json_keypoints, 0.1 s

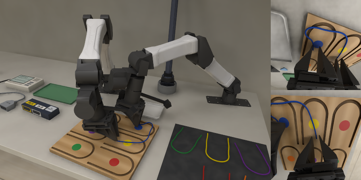R 438 -164 39, 1 19 -98, 100 -2 0, 20. L 343 -103 32, 3 -19 -98, 99 -14 6, 20. Camera 945 -10 522, -86 -15 -49, -17 99 0
{"right": {"points": [437.0, -187.6, 156.2, 417.5, -163.9, 38.5, 457.9, -164.8, 38.5]}, "left": {"points": [338.8, -80.6, 149.6, 362.2, -105.7, 32.9, 323.1, -100.1, 30.5]}}

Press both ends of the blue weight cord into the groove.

{"right": {"points": [437.0, -187.4, 156.3, 417.5, -163.9, 38.5, 457.9, -164.7, 38.5]}, "left": {"points": [338.7, -80.6, 150.9, 362.1, -105.6, 34.2, 323.0, -99.9, 31.9]}}
